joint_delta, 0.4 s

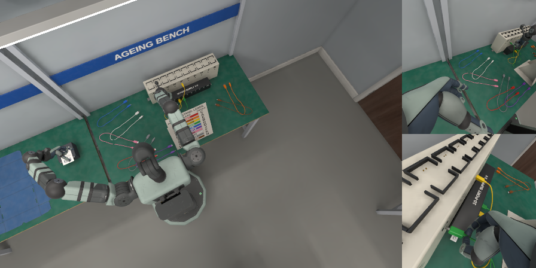R joints 105 1 4 62 21 -31 98, 640 -251 922, 36 35 -87, -19 -88 -44, 0, tips 13 30 91, 16 43 92, 6 38 53, -9 36 47. L joints 144 48 -8 70 -4 -78 -16, 449 420 1146, -54 -60 -59, -81 18 55, 60, tips 12 11 103, 13 -88 104, 5 -37 62, -8 -34 55. Torso joints 827. Base. Camera -164 -85 2523, 25 -16 -95, -48 -88 2

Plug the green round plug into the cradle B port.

R476491494441501466495501t503509496i502492495m500500500r500500500 L492500506493500497501499t500499500i499499499m500500500r500500500 B500500500
